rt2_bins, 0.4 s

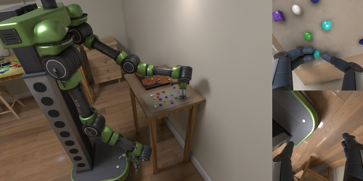R 257 -248 456, -29 8 -95, 73 -63 -28, 126, tips 0 -75 146, 12 74 147, -12 74 147. L 697 -1 783, 0 0 -100, 22 98 0, 18, tips 0 18 129, 12 -17 131, -12 -17 131. Base. Camera 329 -868 1505, 5 81 -58, 99 -12 -9

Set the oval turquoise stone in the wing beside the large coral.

0 128 128 128 128 128 128 0 128 128 128 128 128 128 128 128 128 128 128 128 128 129 128 234 128 125 128 128 132 128 128 132 128 128 128 128
